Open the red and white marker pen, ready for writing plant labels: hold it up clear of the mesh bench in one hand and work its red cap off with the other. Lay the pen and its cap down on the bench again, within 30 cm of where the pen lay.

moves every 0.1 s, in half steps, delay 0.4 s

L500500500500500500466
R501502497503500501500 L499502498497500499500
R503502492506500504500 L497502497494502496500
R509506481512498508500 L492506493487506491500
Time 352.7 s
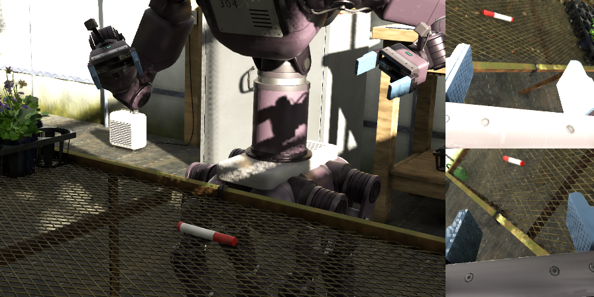C514 R440569693530533410408534482094e435598808 L582560644416530455446462575094e664533739

R516510471518498512500 L486510489478510486500
R521514458523496518500 L482516484469512481500
R526516445527494521500 L480516480464514479500
R532520431528492523500 L478518479463516475500
R538526419526490523500 L475518478463518475500
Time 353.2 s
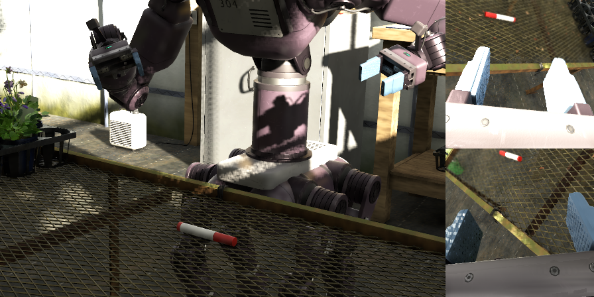C514 R441570690529540413407531483094e433598804 L581561643416530455447470579060e664534737

R544528412522488521500 L475518478463518475500
R545530410518486520500 L475518478463518475500
R547532409514484518500 L472518477463518475500
R545534410511484515500 L470518478463520475500
R547536409508482514500 L466518478464520473500
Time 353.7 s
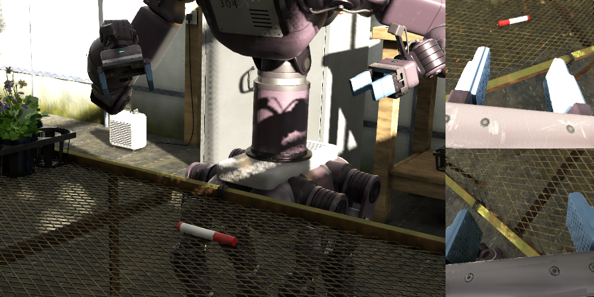C514 R450575672524564427403517482094e423596779 L575566638416533457457508590060e665540728

R547538409508480512500 L463518477467522471500
R547540409507478510500e529480417 L458518475472522473500
R547542409506478508500 L453520473475522474500
R548542411503476507500 L446518474484522474500
R548544411502474505500 L443514475495518474500
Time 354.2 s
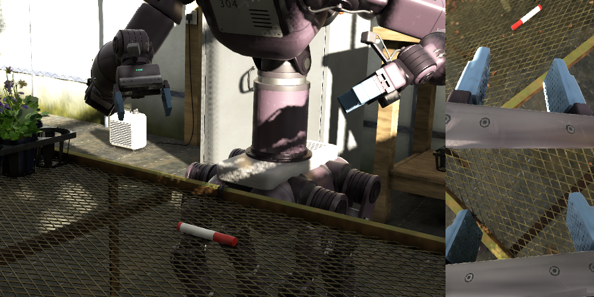C514 R462584648524575439405505469094e424591751 L567571632417538460479546586060e665543715

R548546412502472504500 L440512479508514474500
R549546414501468502500 L437512482520508476500
R547546420500466500500 L436512485527506477500
R545546425500464500500e556460429 L438512484527504477500
R539542436499464498500e559460436 L442514484521508478500
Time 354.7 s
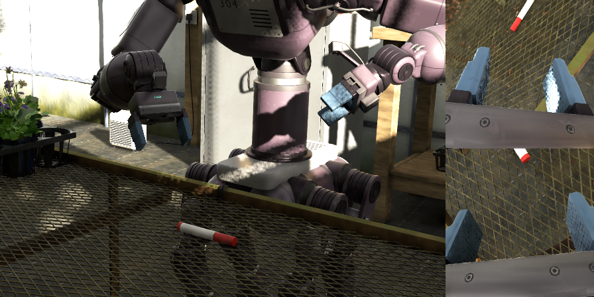C514 R474596625530580448414500449094e432584729 L554575625421553469508560580060e663537689

R534536450498468496500 L450516485514512478500
R522524466498476496500 L464514488508512483500
R515516480499484498500 L479510492502510490500
R507508492497492499500 L489506496500506496500
hold
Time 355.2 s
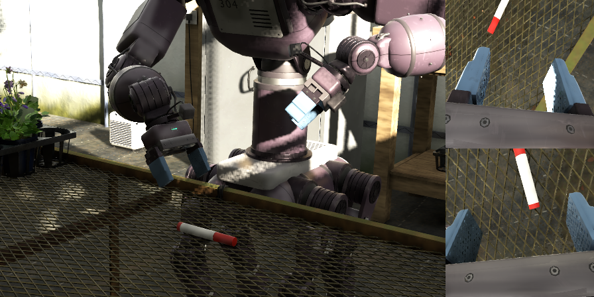C514 R486607606544581461434500425094e445573710 L538579621433573487525539589060e650531660

hold
R500500500500500500500
hold
hold
R499498498 L500498500
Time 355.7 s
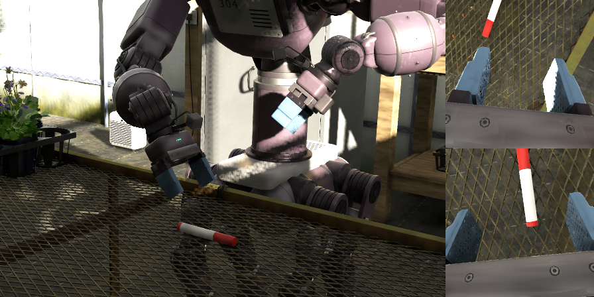C514 R489610602549580465442500419094e451567703 L534581619438578492533535588060e643528650

Re495506498
R499496498e488516497 L500498500
Re481528497 Le499492494
R499496498e479532496 Le500494496
Re478538495 L498496501e501506497
R500496500e475542494 Le504520500
Re474546492 Le506532504
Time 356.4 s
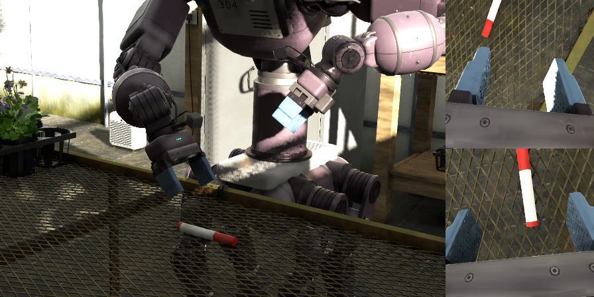C514 R489610602549580465442500419094e450569703 L534581620438578492533535588060e643528650

Re475546489 Le505542506
Re476546486 L500498500e505546506
Re478546486 Le504548505
R500500500e483544486 L500500500e502548504
Re485540487 Le502546504
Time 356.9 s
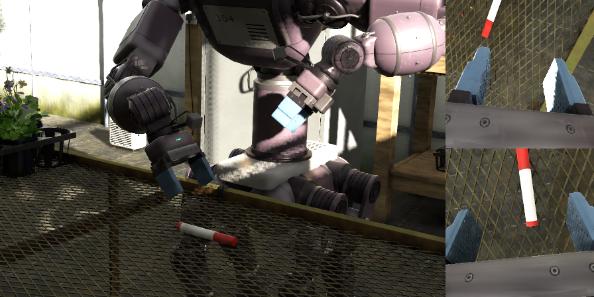C514 R489610602549580465442500419094e444579702 L534581620438578492533535588060e644530650

Re487536486 L500500500e501542502
R500500500e490534487 Le500536500
Re492528488 Le497532499
R500502500e493522490 Le497526499
Re494518492 L500502500e499520498
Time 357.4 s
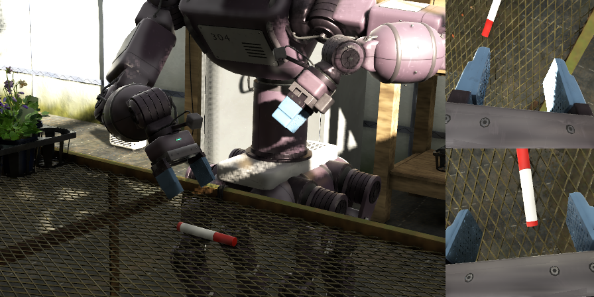C514 R489610602549580465442500419094e439591698 L534581619438578492533535588060e645543651

R500504500 L500504500e500512500
Le500508500
hold
hold
R501514497503500501460
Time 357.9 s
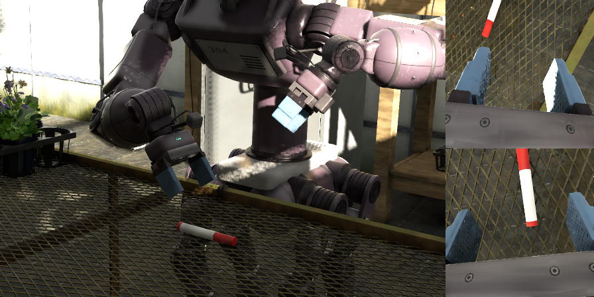C514 R489610602549580465442500418094e437598696 L534581619438578492533535588060e644550651

R504526494503500503460
R508542488505500506460
R511554484506500508500
R512560484505500506500
R511556486505500506460
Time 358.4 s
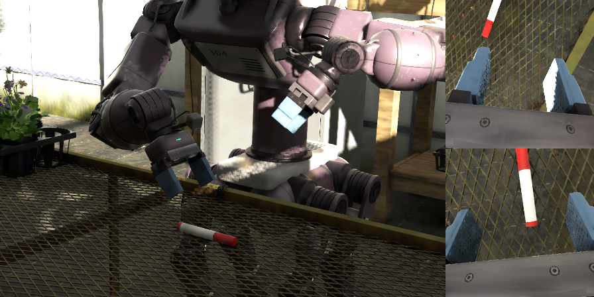C514 R489611601549580465442500419094e437599695 L534581619437578492533535588060e644551651

R507546490503502503474
R506536493501500502500
R504528498
R502516499
R500508500
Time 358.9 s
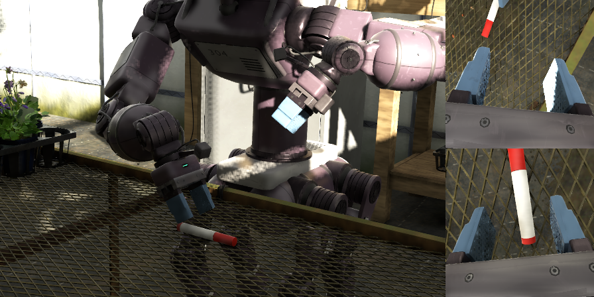C514 R491624598544584469442501418054e441598692 L534581619438578492533535588060e644551651

hold
hold
hold
R500500500500500500460
R500500500500500500460
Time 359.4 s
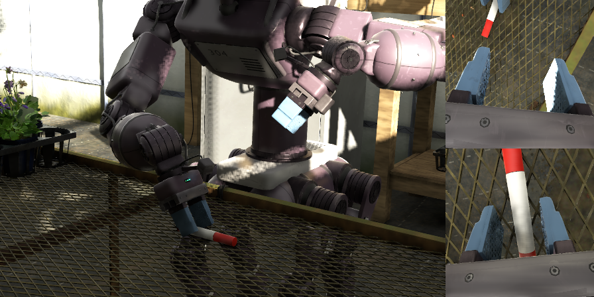C514 R492630597543585470442500418043e443599692 L534581619437578492533535588060e644551651

R500500500500500500460
hold
R500500500500500500463
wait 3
R500498500
R500492500 L497502499499504498500
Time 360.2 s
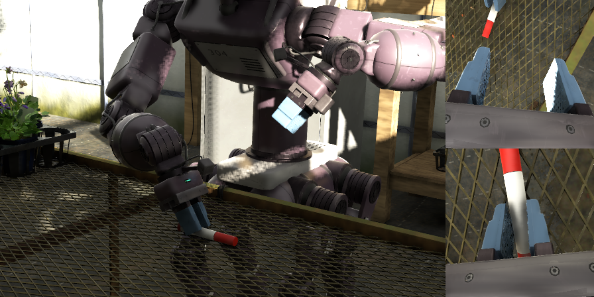C514 R492630597543585470442500418018e443599692 L534581619437578492533535588060e644551651

R500482500 L496504500497506499500
R502468504500502500500 L490508498494512501500
R506452513499504498500e495502504 L488510497492518501500
R514444527499506498500 L483514497491524500500
R522444545498510496500 L481516497488526499500
R532448560497514497500 L479516496488528499500
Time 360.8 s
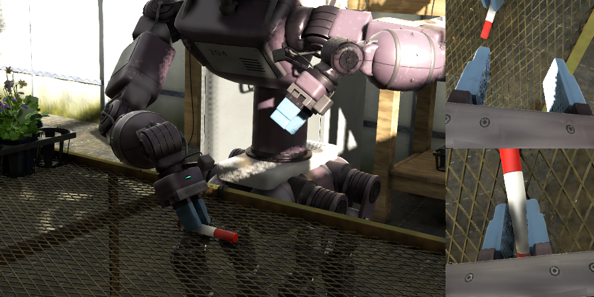C514 R492628597543585470442500419018e443598692 L533582619438578493535536586060e644551650

R536452571496516495500 L480516496489528500500
R540452574498518495500 L481516497489528500500
R540454574498518495500e511536530 L481516497489528500500
R536458570498516495500 L483516497489526500500
R532464560498514496500 L485512496491522500500
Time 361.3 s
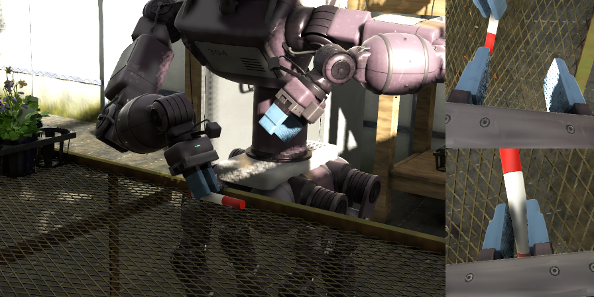C514 R498613608542583464435500424018e440602696 L528586618437578500554543572060e641548645

R521474543497510499500 L490508498493514499500
R514484527497506499500 L493506499496508500500
R508494512 L497504499498504501500
hold
R502502499502500499500
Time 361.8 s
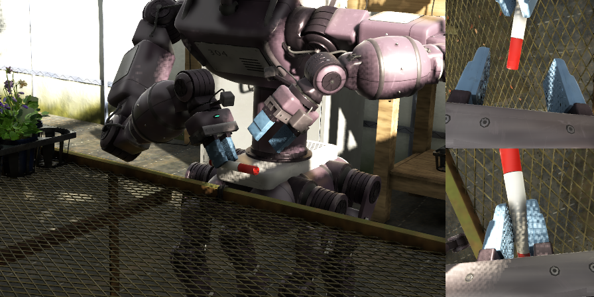C514 R506602625539580455424500435018e442610703 L524589618438578508568549554060e636545639

hold
L498502501500500500476
L493510503
L485520505
L478534505
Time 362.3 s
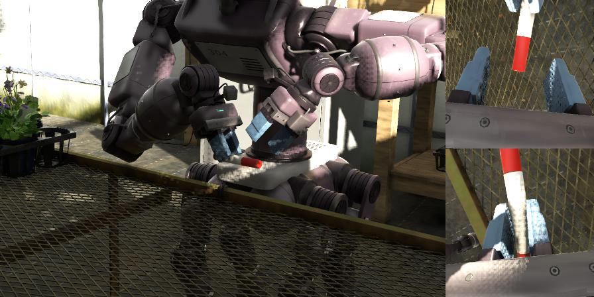C514 R508601627538580454423501436018e443611704 L523590618438578509570550552060e635544638

L476542504
L478536501
L488522497
L494510496
hold
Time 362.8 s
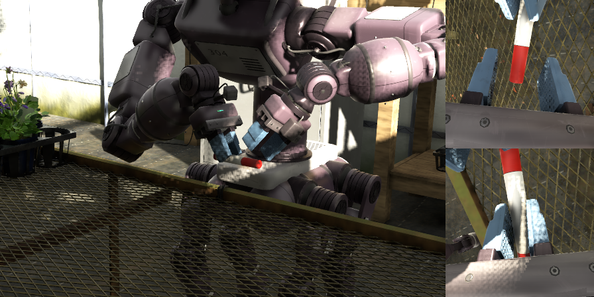C514 R508601628538580454423501436018e443611704 L520595619438578509570550552039e632541634

hold
hold
L500500500502500499464
hold
L499500498500500500500
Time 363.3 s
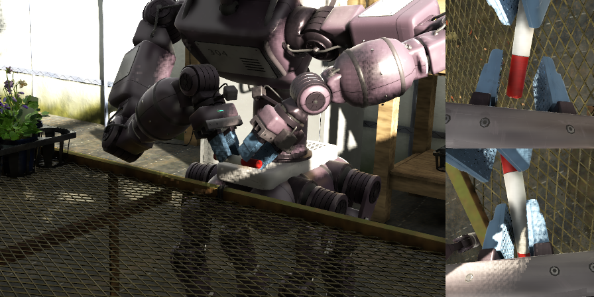C514 R508601628538580454423501436018e443611704 L518599619438578508570550552036e626534630

hold
hold
hold
L501502497
L505502496
L508500490
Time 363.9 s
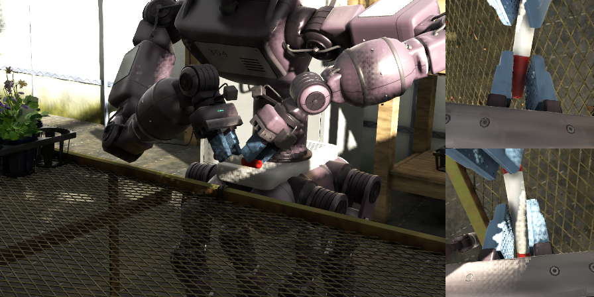C514 R508601628539580454423501436018e443611704 L518599619438578509570550552017e626534630

L513500481
L522498470
L533498457
L535500460502498499500
L534504458503500497500e515516515
R499508498 L527518462509500491500
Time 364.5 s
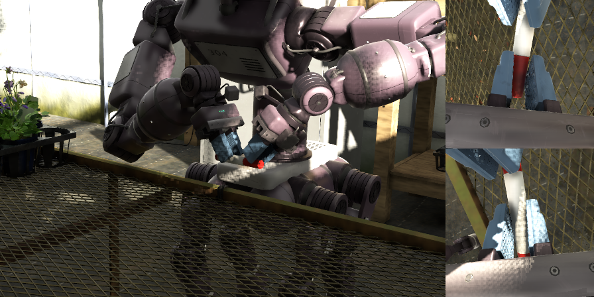C514 R508601627538580454423501436018e443611704 L519599617438578509570550552017e628536631

R500518500501500502500 L517538470517500484500
R500528500 L509546481520500482500
R499530498503500501500 L504536489516500486500e455442463
R496534502 L503524492510498489500e468458473
R496536502504500500500e501512508 L500522491508498490500e482498484
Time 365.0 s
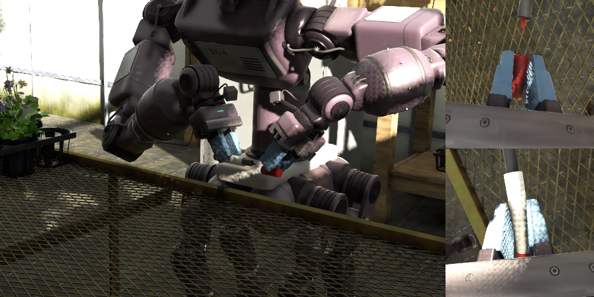C514 R508601627539580454423501436018e443610705 L527601607441580513571544554017e632542635

R497502497500500500500 L496502500500500500500
L495494502
hold
hold
hold
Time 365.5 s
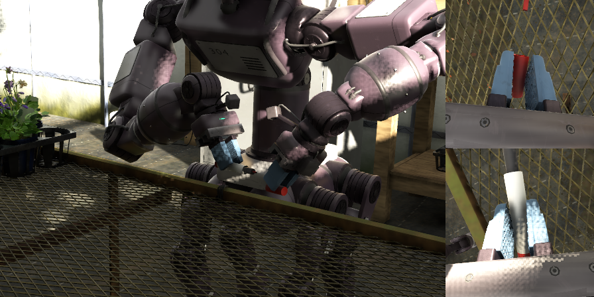C514 R508605627538581455423500436018e443611706 L529609604450584522575530559017e623533627

R497506497
L496504495
Le499492498
R497506497 Le493488494
L497504497
Re497490508 Le503500501
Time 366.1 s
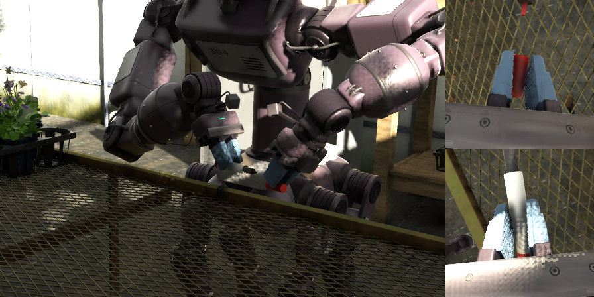C514 R509605627538581454423500436018e443612706 L529607605448583520574532558017e624532628

Re499484512 Le509514505
Re499482513 L504498500e512522508
R503504501e499482513 Le512530508
Re500482515 L502506499e510528507
Re500480515 Le506526508
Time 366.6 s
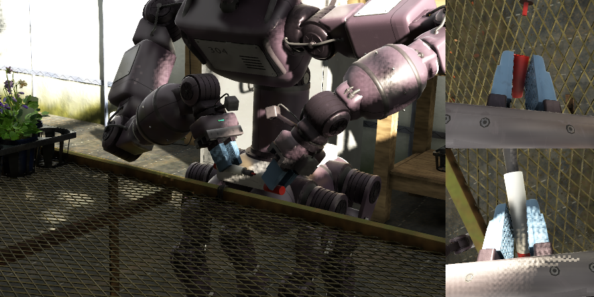C514 R508606627538581455423500436018e443611706 L528608604448583521575532558017e623531627

Re501478517 Le506524508
Re501476517 Le504522509
Re501474517 Le502518510
Re501474517 Le500516511
Re503474516 Le500514511
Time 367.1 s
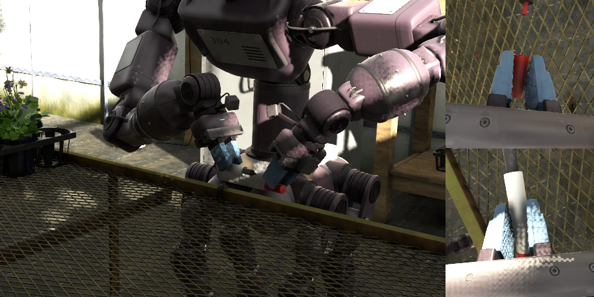C514 R508605627538581455423500436018e443605710 L529607605448583521575532558017e625536629

Re504474518 Le498512510
Re506472517 Le498508510
Re505472515 Le496506511
Re505472515 Le496506511
Re506474513 Le496506511
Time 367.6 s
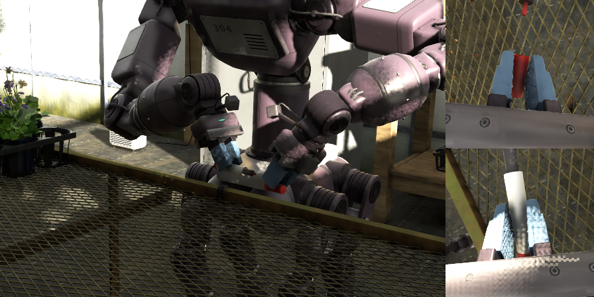C514 R508606627538581455423500436018e443598714 L529608605448583521575532558017e626541632

Re505476511 Le496502511
Re505478511 Le497502508
R500500500e504480509 L500500500e497500508
R500498500e506482508 Le497500508
Re505486506
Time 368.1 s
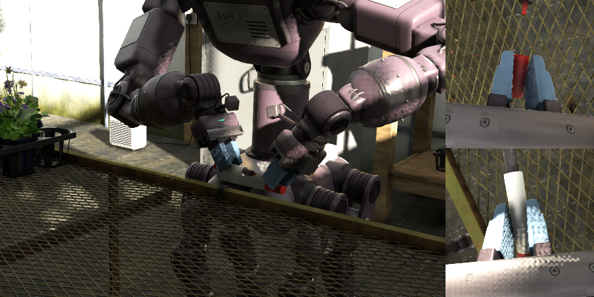C514 R508606627538581455423500436018e444591718 L529608605448583521575532558017e625542634

L500500500
hold
Re501492502 Le499498503
hold
hold
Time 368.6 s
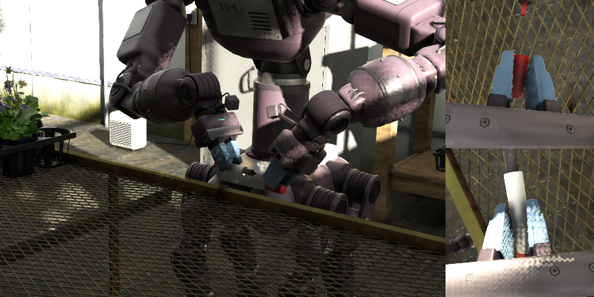C514 R508606627538581455423500436018e446586720 L529608605448583521575532558017e624543636

hold
hold
hold
R497506499 L503504497503500497500
R495524494503500501500 L505518491508500494500
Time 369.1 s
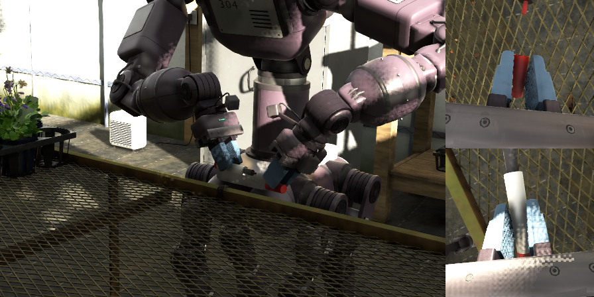C514 R508606627538581455423500436018e446584720 L529608605448583521575532558017e624542637

R491546489504500505500 L508534483514498487500
R490560487505500506500 L513544479520498482500
R487568486504500505500 L512550477523498479500
R488566488506500504500 L512554477523498479500
R492554493 L509550481519498483500
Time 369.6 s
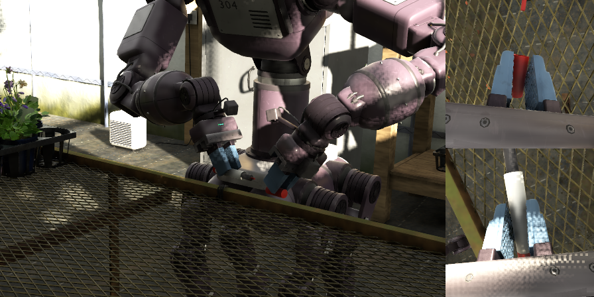C514 R507609626537582456423500436018e446585720 L529610603451584524576527559017e623544636

R497540497 L508546488512498488500
R497530499 L504538494
R499522498 L502530499501500497500
R500512500 L501518497500500500500
R501506502 L500510500
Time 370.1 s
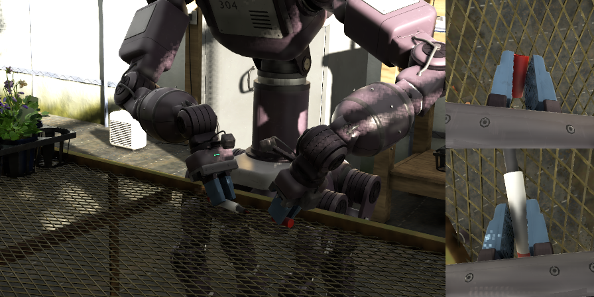C514 R505625623534585459423500436018e449585719 L532623598464585539577503564017e611552633

R500502500
hold
hold
hold
R500500500501500502540 L500500500500500500540
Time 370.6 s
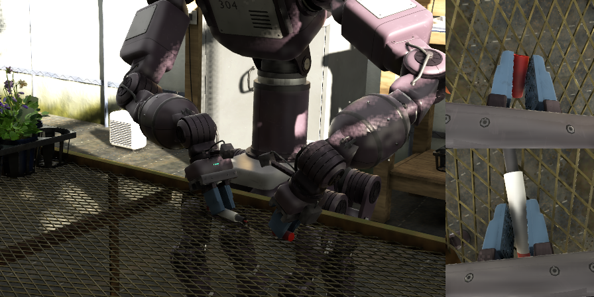C514 R505629623534585459423500436018e450586720 L533629597466585540577501564017e607556633

L500500500500500500540
R500500500500500500500 L500500500500500500540
L500500500500500500540
L500500500500500500533
hold
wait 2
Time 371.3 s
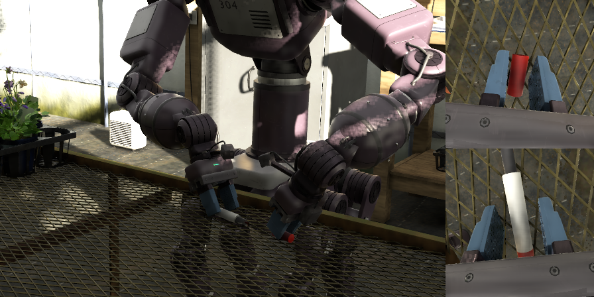C514 R505629623534585459423500436048e450585719 L533629598466585540577501564032e607556633

R499496503 L501496497
R497488503 L503488497
R493472508 L507472490
R489454514 L511454486
R482440523e472502515 L517438479
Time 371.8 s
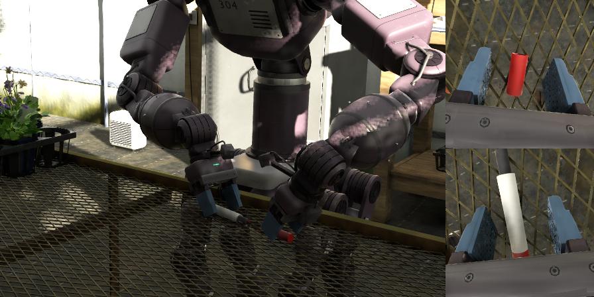C514 R505629623534585459423500436058e450585719 L533629598466585540577501564058e607556633

R476432530 L524430471
R472430535 L529428467
R472430535 L530428465
R475440531 L526440471
R481458522 L519458478
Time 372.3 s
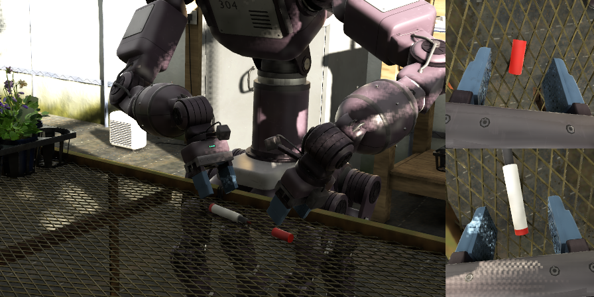C514 R502618627534585459423500436058e445585721 L536618594466585540577501564058e610551632

R490478511 L510478489
hold
hold
hold
hold
